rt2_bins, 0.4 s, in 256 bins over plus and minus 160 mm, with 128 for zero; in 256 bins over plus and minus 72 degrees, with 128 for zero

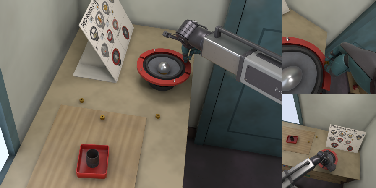R 599 -392 114, 0 0 -100, -10 -100 0, 8, tips 14 36 121, 24 60 122, 6 58 123, -8 29 64, -17 31 56. Base. Camera 383 818 1059, 23 -68 -70, -92 -37 7

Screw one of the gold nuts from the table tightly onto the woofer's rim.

0 128 128 128 128 127 44 255 129 128 128 128 128 128 128 127 128 128 128 128 128 128 128 128 128 128
